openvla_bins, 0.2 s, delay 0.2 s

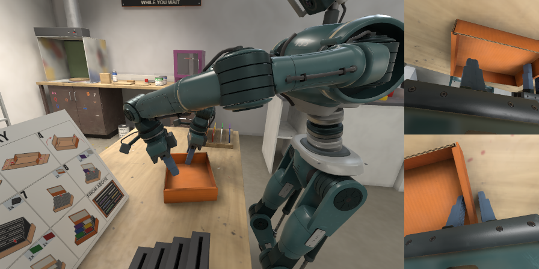R -57 100 808, -31 90 31, -11 -36 93, 25. L -82 108 599, 38 84 40, -12 -38 92, 0. Base. Camera 399, 2 -93 -36

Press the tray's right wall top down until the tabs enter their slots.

128 128 128 128 128 128 60 128 129 126 128 128 128 2 128 128 128
